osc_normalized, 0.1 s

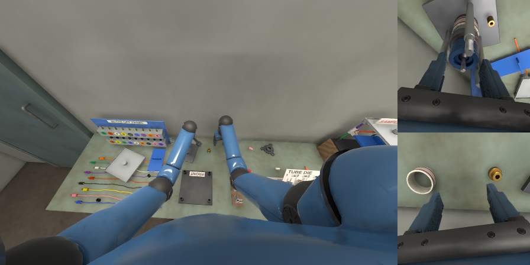R 555 -253 112, 0 0 -100, 0 100 0, 72. L 585 -12 150, 25 16 -96, -53 85 0, 54. Base. Camera 103 -13 902, 58 -11 -81, -19 -98 0

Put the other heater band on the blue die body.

[-0.013, -0.103, -0.045, -0.003, -0.017, 0.001, -0.54, -0.032, 0.050, 0.099, -0.013, 0.016, -0.014, 0.23, 0.000, 0.000, 0.000]
